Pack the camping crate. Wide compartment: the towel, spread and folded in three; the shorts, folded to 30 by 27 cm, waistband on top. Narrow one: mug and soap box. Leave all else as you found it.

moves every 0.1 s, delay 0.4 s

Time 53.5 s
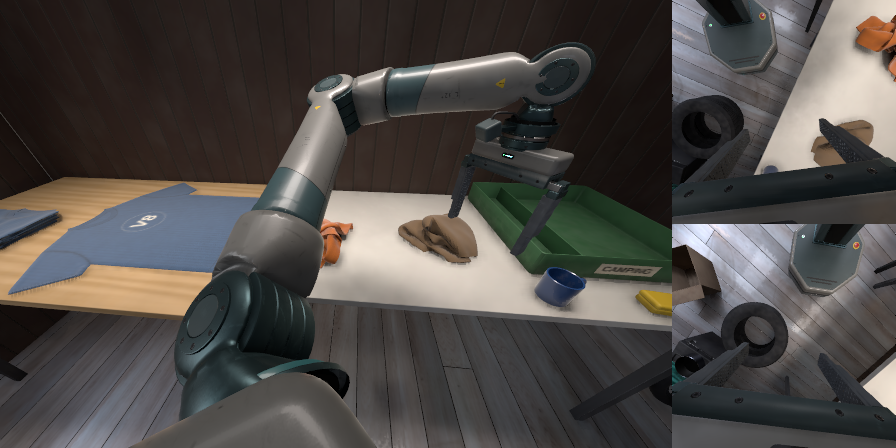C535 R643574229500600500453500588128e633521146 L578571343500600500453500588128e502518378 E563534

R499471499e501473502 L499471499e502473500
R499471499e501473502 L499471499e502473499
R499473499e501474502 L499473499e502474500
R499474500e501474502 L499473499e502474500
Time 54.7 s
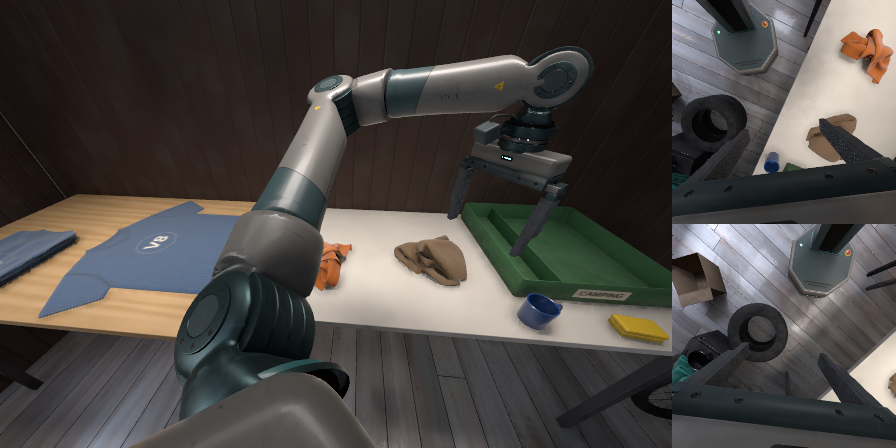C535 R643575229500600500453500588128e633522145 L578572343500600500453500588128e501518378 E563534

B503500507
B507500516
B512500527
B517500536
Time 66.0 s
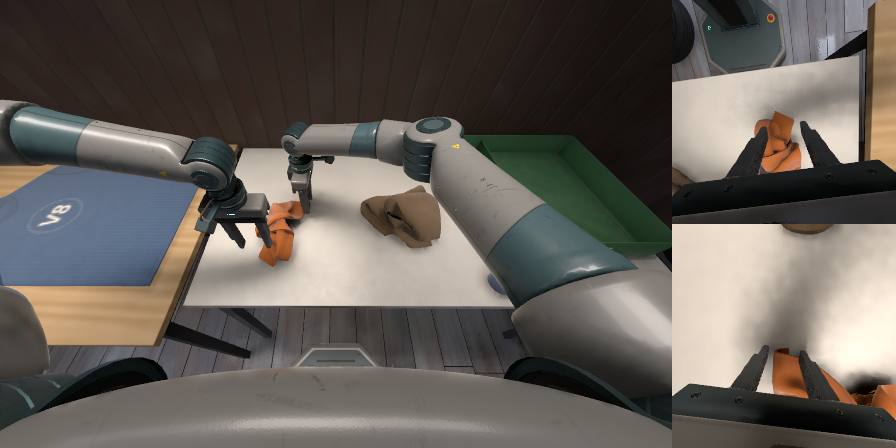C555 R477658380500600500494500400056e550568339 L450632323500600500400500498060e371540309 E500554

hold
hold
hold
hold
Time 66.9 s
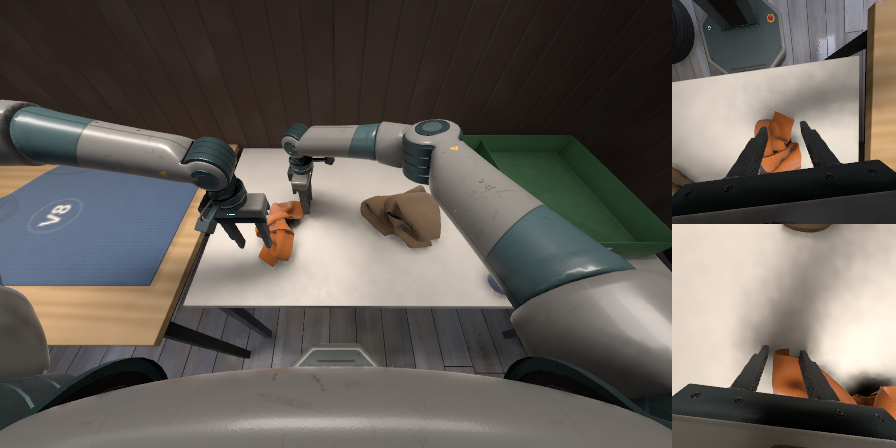C555 R477659380500600500494500400056e549569339 L450632323500600500400500498060e371540309 E500554

R501500499500500500492
R501501499500500500494
R501501499500500500495
R501502498500500500495
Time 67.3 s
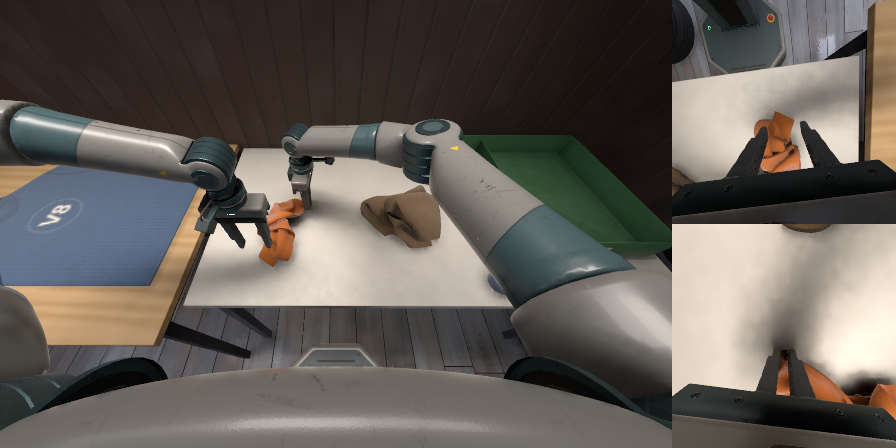C555 R477658380500600500494500400012e550569339 L450632323500600500400500498060e371540309 E500554

R501502498500500500495
R501502498
hold
R501501498
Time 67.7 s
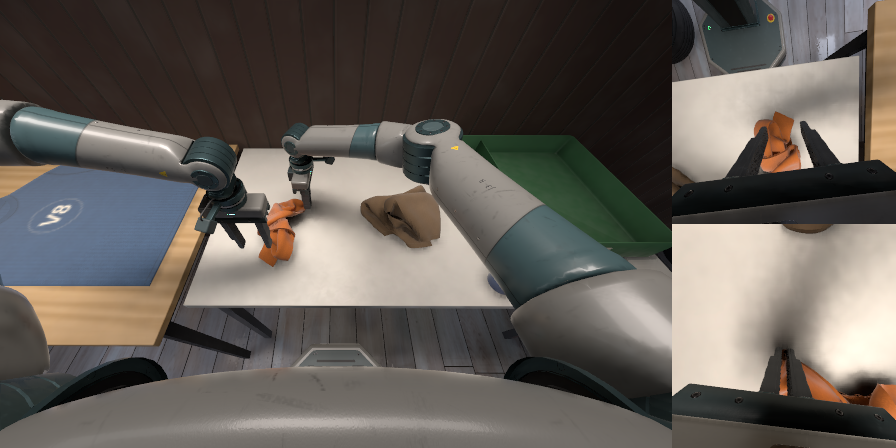C555 R477658380500600500494500400010e549569339 L450632323500600500400500498060e371540309 E500554

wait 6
R500493497 L496497500500498500510
R500484497 L490494500500495500500
R501475497 L484492501500492500500
R501469498 L481491500500491500500
R502466498 L480490500500490500500
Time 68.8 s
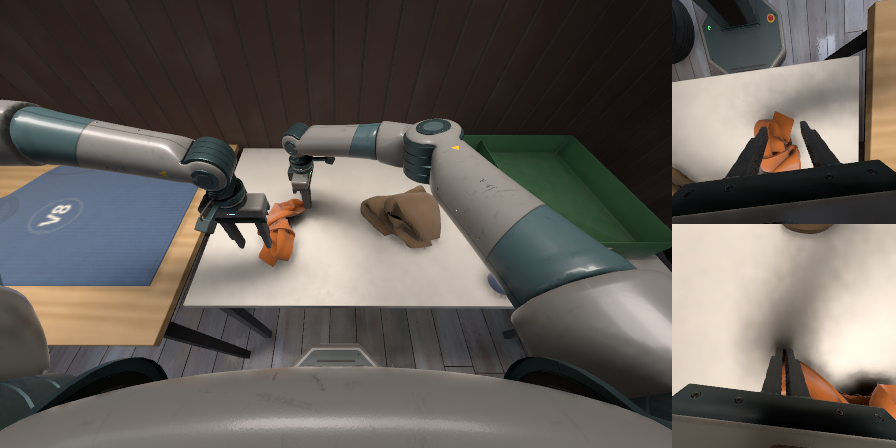C555 R477658380500600500494500400007e550569339 L450632323500600500400500498060e371540309 E500554

R501464498 L478490501500490501500
R501461497e500477503 L477489502500489501500
R501459497 L477489502500488501500
R502457497 L478488502500487500500
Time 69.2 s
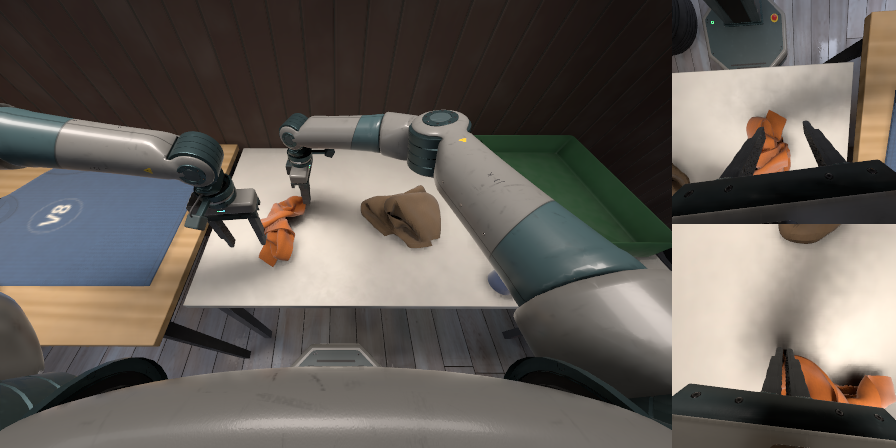C555 R477650379500600500494500400007e551565340 L445629323500600500401500489070e366539304 E500554

R502455496 L480487502500486500500
R501453497501500503500 L483487503499485497500
R500452497502500505500e515475501 L487486503498484495500e485498477
R499452497503500508500e521476500 L489486503497484492500e486500476
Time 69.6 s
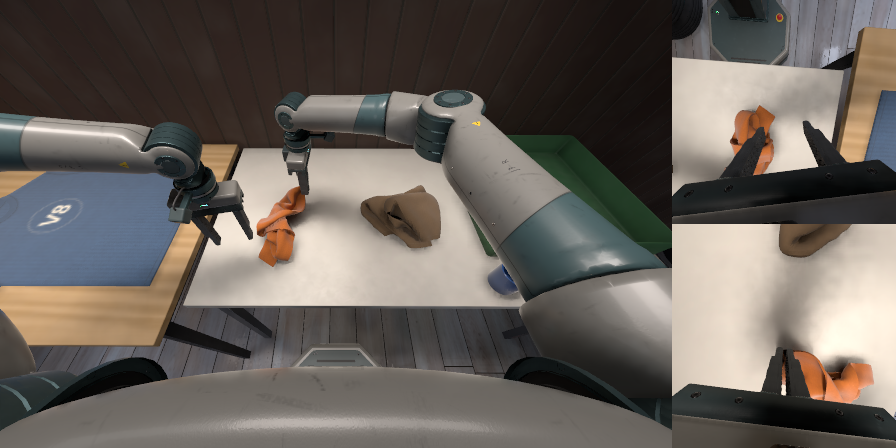C555 R477637378500600500494500400007e553557341 L437626324500600499403500475070e360539297 E500554

R499451497504500510500e523477500 L491486502496484491500e486501476
R499451496503500511500e525480499 L492486502496484490500
R500451497503500511500e526482498 L492486503496483489500
R499451497503500511500e522483498 L492486504496483489500
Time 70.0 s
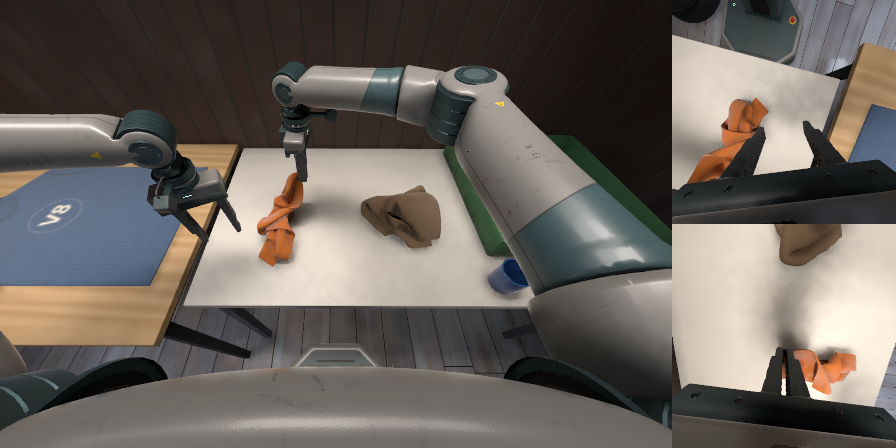C555 R477621378496600502494501400007e557548341 L431621325504600498409503458070e355538289 E500554

R499452497504500511500e523484497 L492486504496483489500
R499452496504500511500e521486497 L493486503496484489500
R500452496504500511500e522486496 L494486504496484489500
R500453496503500511500e519487496 L494486504496484490500
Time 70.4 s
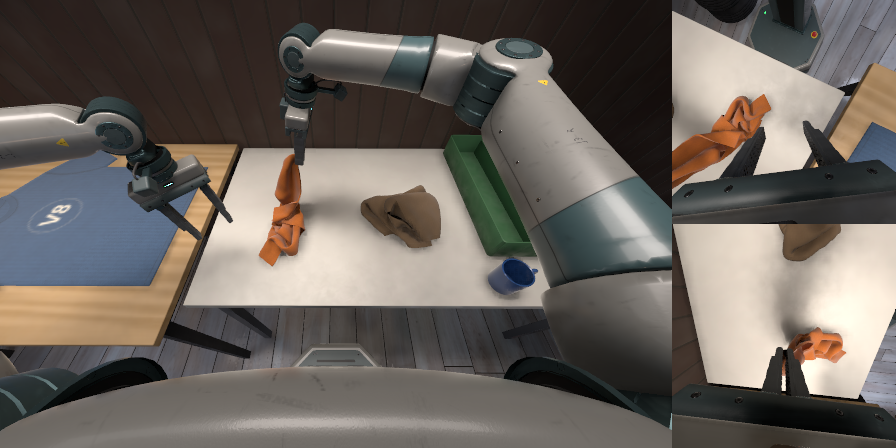C555 R477604377483598506494505400006e566540341 L427617327517598496420511441070e349539279 E500554

R501452497503500511500e520487495 L494486504495483490500
R500453496503500511500e519489495 L494485505495483489500
R501453496504500511500e519490495 L495485505496483489500
R501453496504500511500e517490495 L495486505496484489500
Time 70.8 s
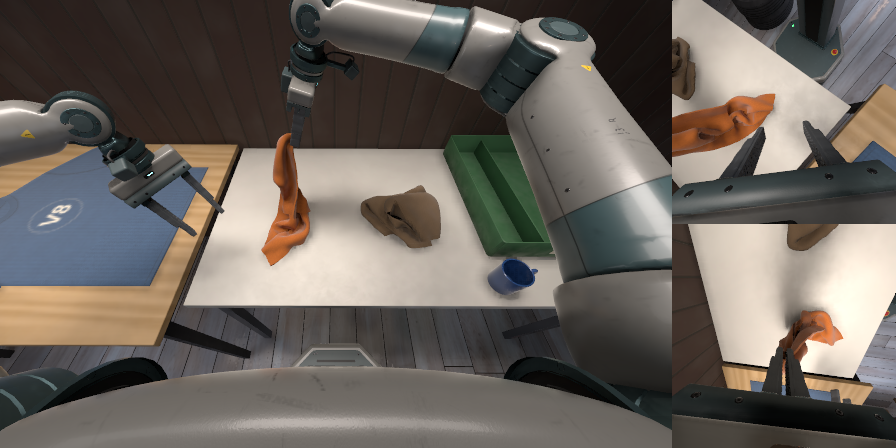C555 R476588376471595510493508401006e575534340 L424613328531595496436518425070e345541271 E500554

R501453496504500511500e516491495 L496486505496484490500
R501454496504500511500e515492495 L496486505496484489500
R502454496504500511500e515493495 L496486506496483489500
R502455496504500512500e515493495 L496486506496483489500
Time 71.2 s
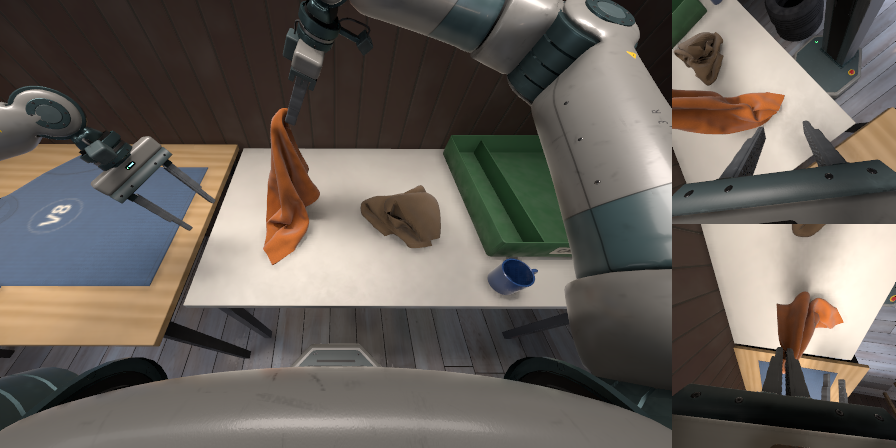C555 R476572375459590514491511401006e582530338 L422608330544590498455520413070e343543263 E500554

R502455495504500512500e515494495 L496486506496483489500
R502456495504500511500e513494495 L497486506496484490500
R502456495504499511500e513495495 L498486506496484490500
R502457495504499511500 L498486507496484489500
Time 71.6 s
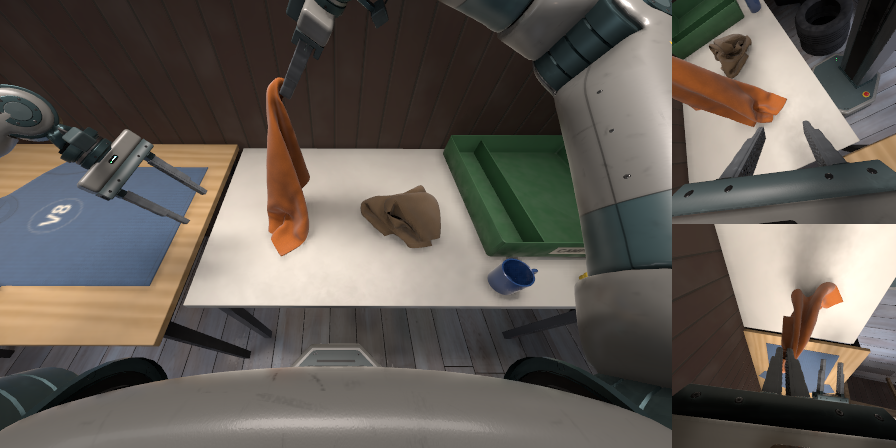C555 R476556374448583518490515402006e588526337 L420603333555583504476521405070e341545257 E500554

R503457496504500511500 L498487507496484489500
R503459495504500511500 L498488507496484489500
R503461495503500511500 L499488506496485490500
R503464495503500510500 L500488506496485491500
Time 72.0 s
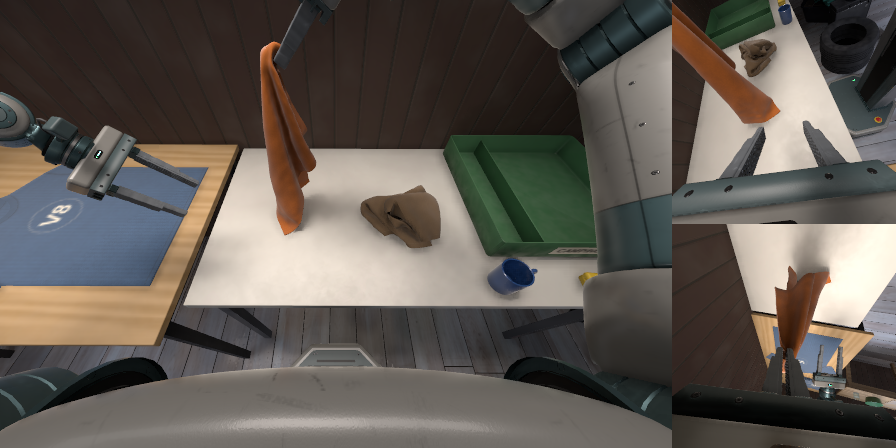C555 R476541373437575521488517402006e593523335 L419599335564576512497517402070e340547251 E500554

R503467496503500509500 L500489506497486491500
R503469496503500508500e508497496 L500490505497487492500
R503471496503500508500 L500491504497489493500
R503473495503500508500 L501491504498490493500
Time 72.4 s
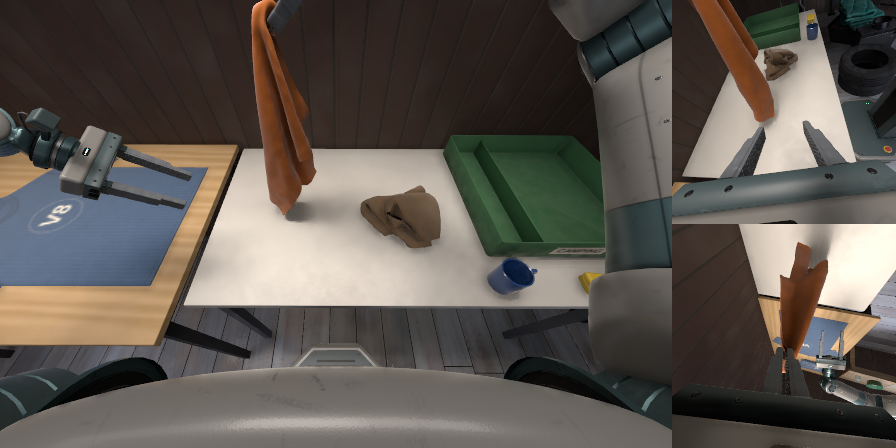C555 R477528372428565524485520403006e597522333 L418595338570568521518512402070e339549245 E500554

R503475496503500507500 L501492504498490494500
R503479497503500506500 L501493504498491494500
R503481497502500506500 L501493503498492495500
R502487497 L501495502
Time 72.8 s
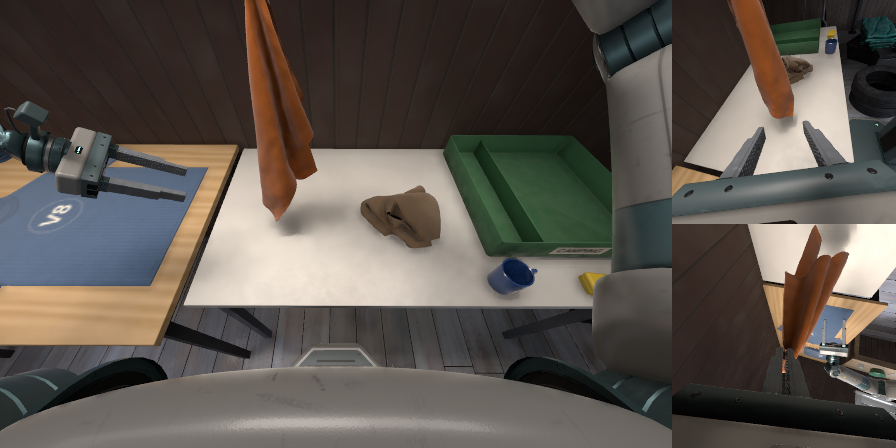C555 R478517371422557526483521404006e600521332 L417592340572563529533505406070e338550241 E500554

hold
hold
hold
hold
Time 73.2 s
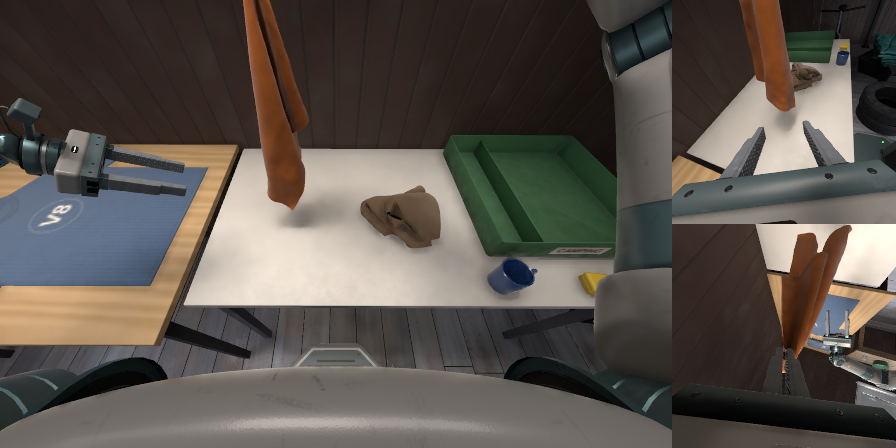C555 R478510371418551527482522404006e602521331 L417590342573558535543500410070e338551238 E500554

hold
hold
hold
hold
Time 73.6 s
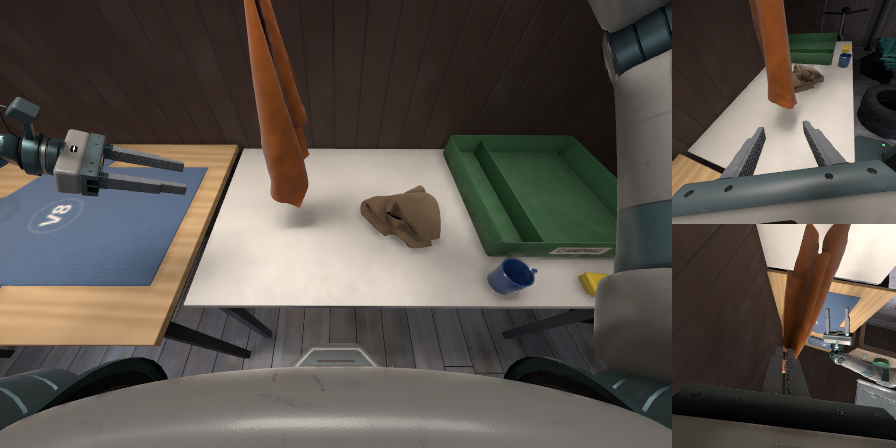C555 R478510370418550527482522404006e602521331 L417589342573558536544500410070e338551238 E500554

hold
hold
hold
hold
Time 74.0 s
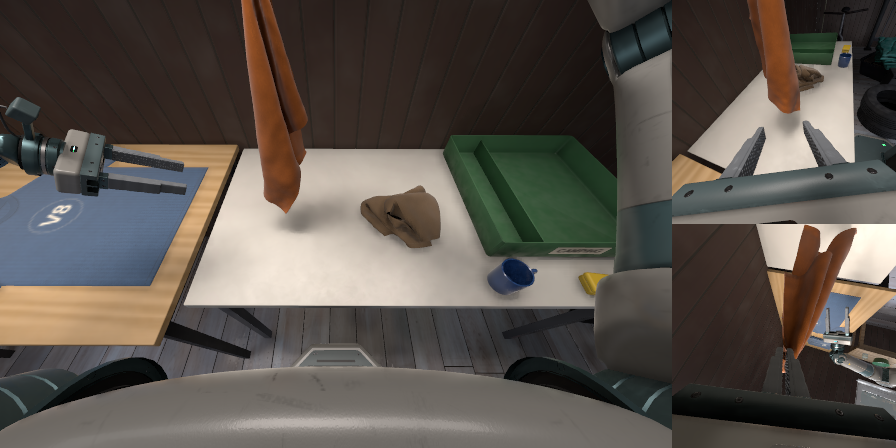C555 R478510370418550527482522404006e602521331 L417589342573558536544500410070e338551238 E500554

hold
hold
hold
hold
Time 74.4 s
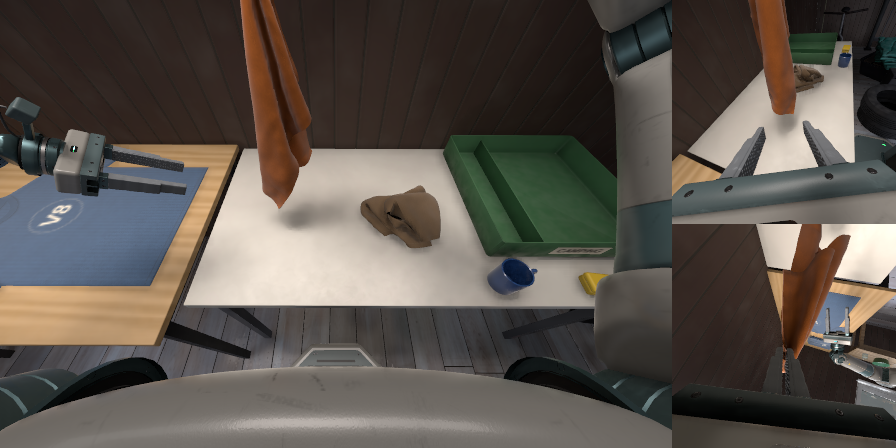C555 R478510370418550527482522404006e602521331 L417589342573558536544500410070e338551238 E500554

hold
hold
hold
hold
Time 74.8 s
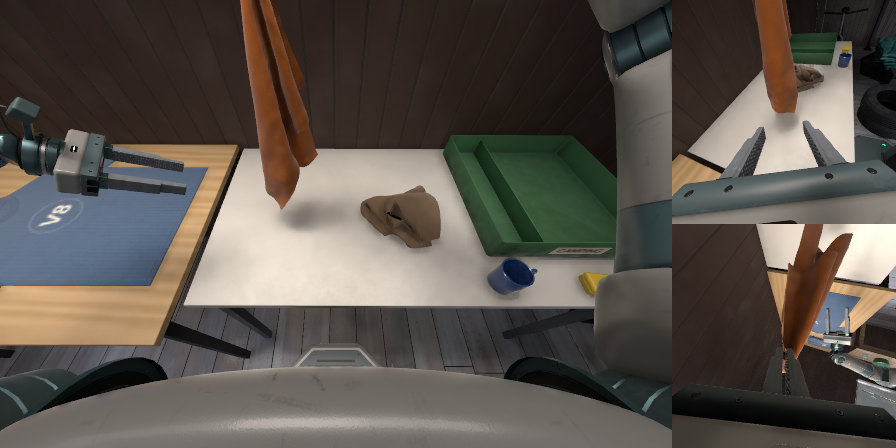C555 R478510370418550527482522404006e602521331 L417589342573558536544500410070e338551238 E500554

hold
hold
hold
hold
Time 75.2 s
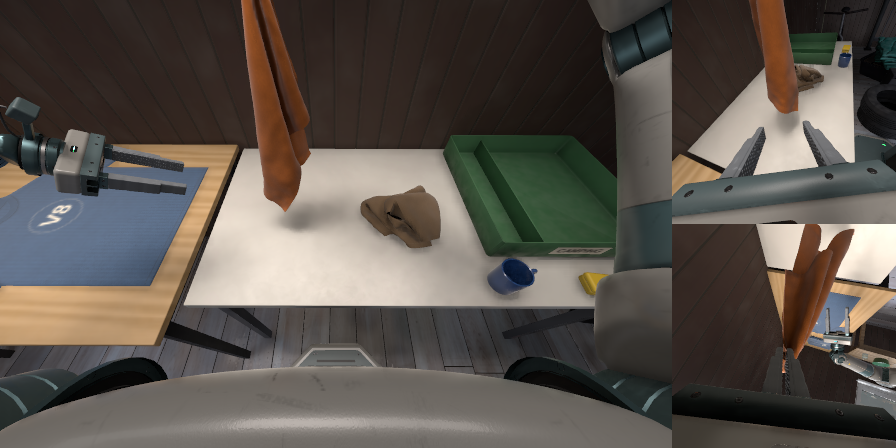C555 R478510370418550527482522404006e602521331 L417589342573558536544500410070e338551238 E500554

hold
hold
hold
hold
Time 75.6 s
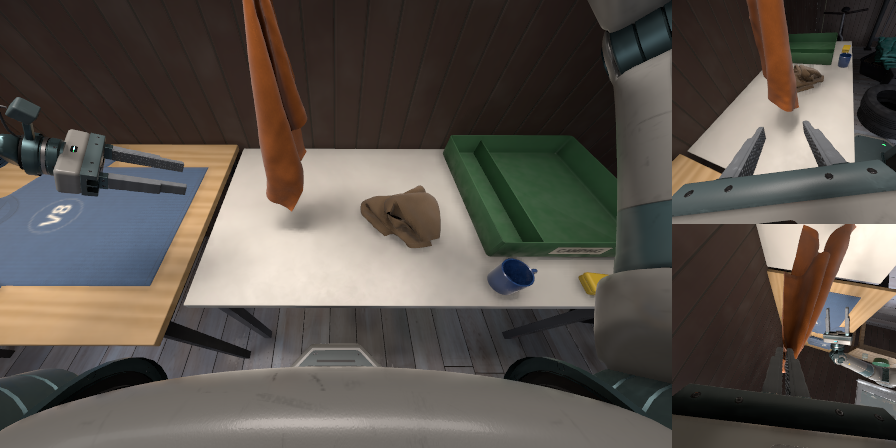C555 R478510370418550527482522404006e602521331 L417589342573558536544500410070e338551238 E500554

hold
hold
hold
hold
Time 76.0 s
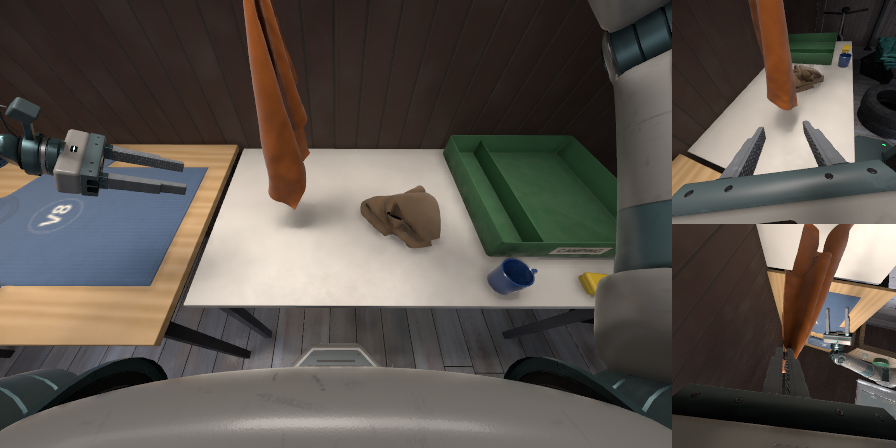C555 R478510370418550527482522404006e602521331 L417589342573558536544500410070e338551238 E500554

hold
hold
hold
hold
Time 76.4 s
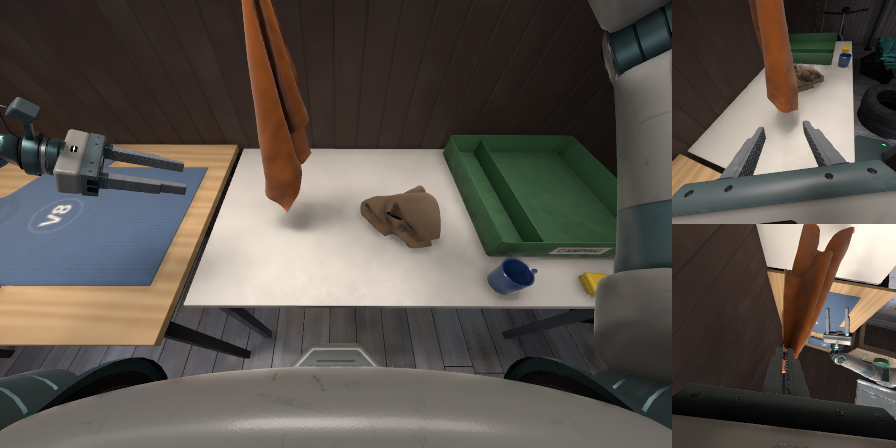C555 R478510370418550527482522404006e602521331 L417589342573558536544500410070e338551238 E500554

hold
hold
hold
hold
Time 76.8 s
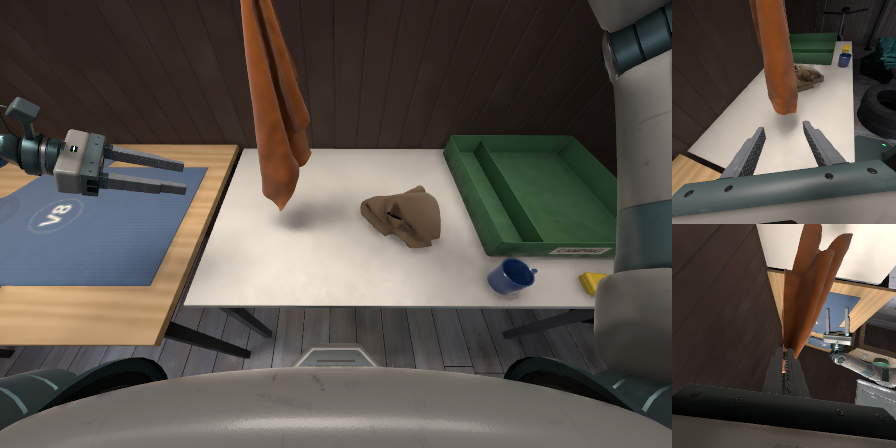C555 R478510370418550527482522404006e602521331 L417589342573558536544500410070e338551238 E500554

hold
hold
hold
hold
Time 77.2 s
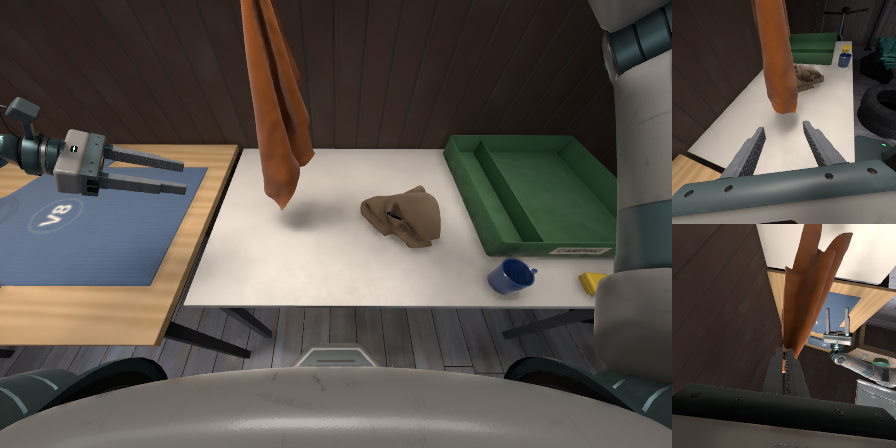C555 R478510370418550527482522404006e602521331 L417589342573558536544500410070e338551238 E500554

hold
hold
hold
hold
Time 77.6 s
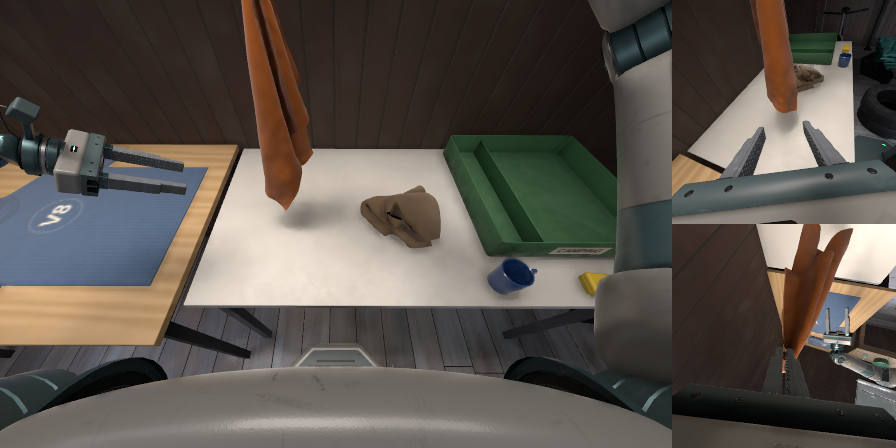C555 R478510370418550527482522404006e602521331 L417589342573558536544500410070e338551238 E500554

hold
hold
hold
hold
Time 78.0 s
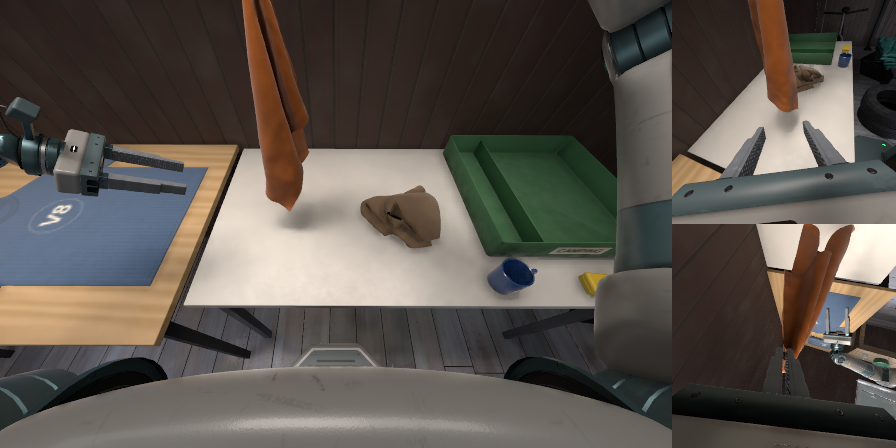C555 R478510370418550527482522404006e602521331 L417589342573558536544500410070e338551238 E500554

hold
hold
hold
hold
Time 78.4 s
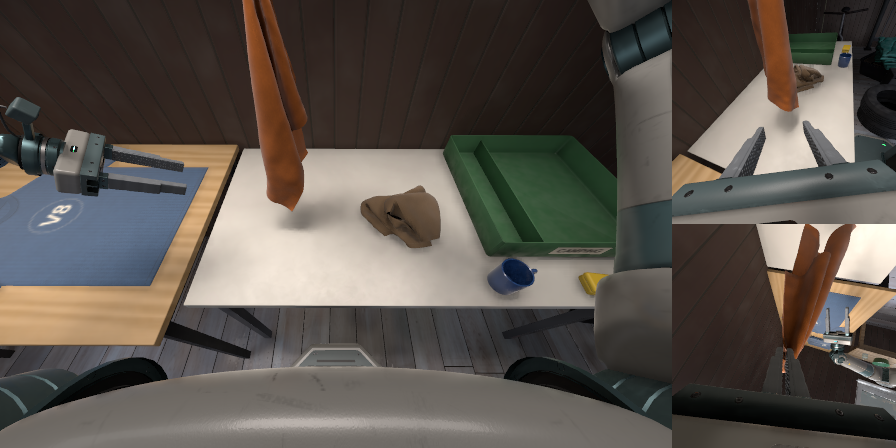C555 R478510370418550527482522404006e602521331 L417589342573558536544500410070e338551238 E500554

hold
hold
hold
hold
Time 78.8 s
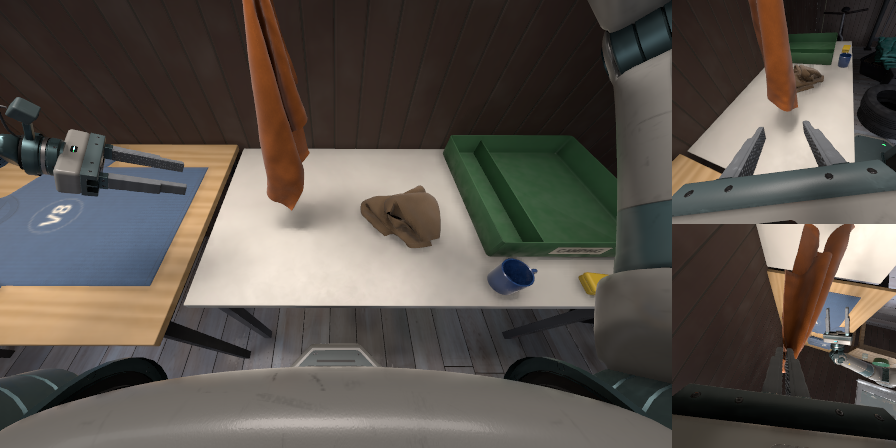C555 R478510370418550527482522404006e602521331 L417589342573558536544500410070e338551238 E500554

hold
hold
hold
hold
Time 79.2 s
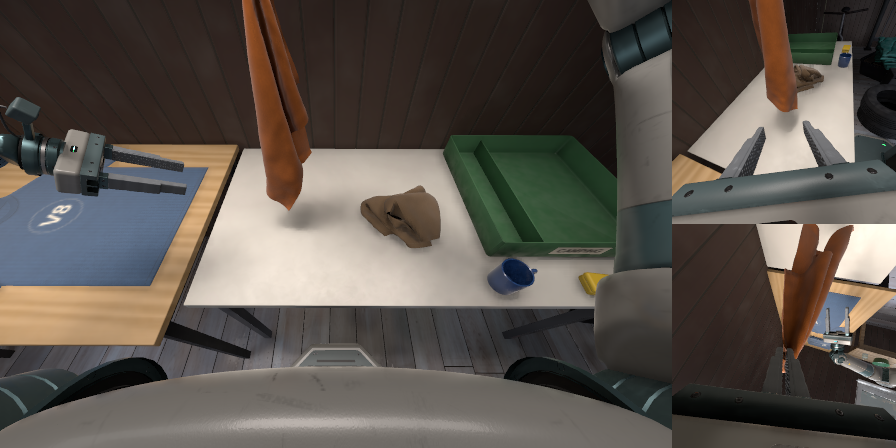C555 R478510370418550527482522404006e602521331 L417589342573558536544500410070e338551238 E500554

hold
hold
hold
hold
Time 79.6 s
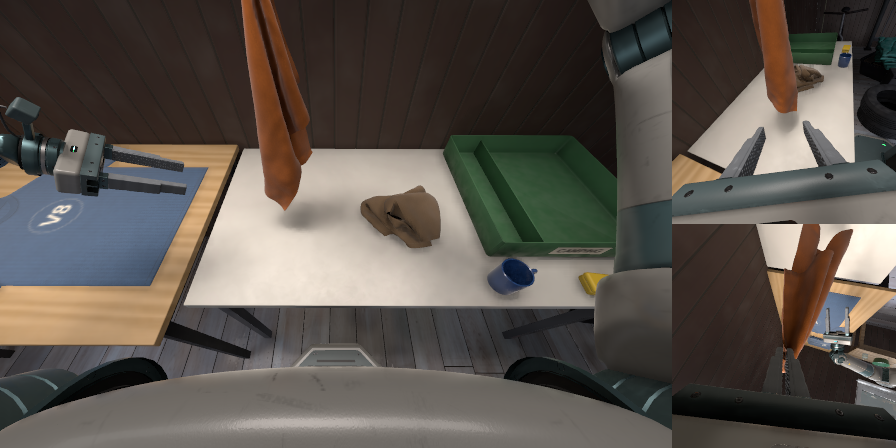C555 R478510370418550527482522404006e602521331 L417589342573558536544500410070e338551238 E500554

hold
R502500496501497500500 L503498499500500499490
R501501494501494500500 L504496499501501498500
R501502492501491500500 L506495499501502497500
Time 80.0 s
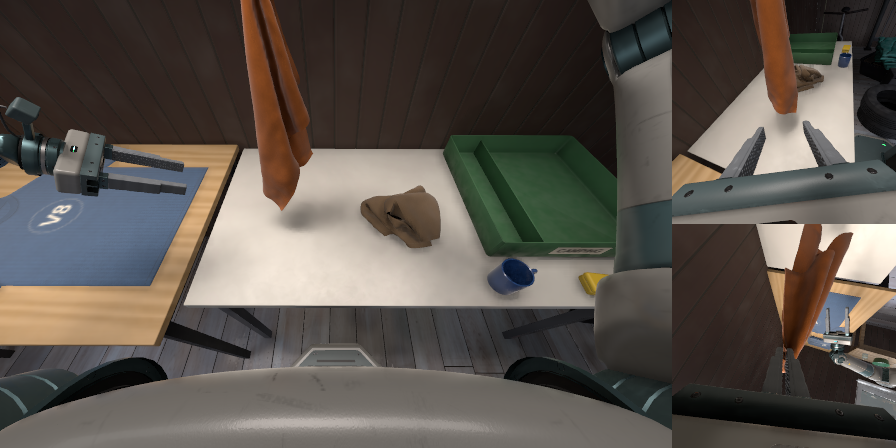C555 R478510370418550527482522404006e602521331 L417589342573558536544500410070e338551238 E500554

R501502491500489500500 L507494499501502497500
R501503490500487499500 L508494499501503497500
R501503488500486499500 L508493499501503497500
R501504487501484499500 L509492499501504496500
R501504485501483500500 L509492499501504496500
